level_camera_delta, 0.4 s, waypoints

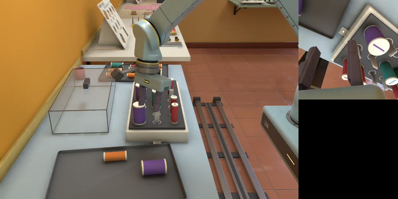R -19 364 752, -12 99 -11, -72 -1 70, 45. Base. Camera 514, 0 43 90, 100 0 0

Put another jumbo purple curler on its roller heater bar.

R490523434525543462500 B500500500
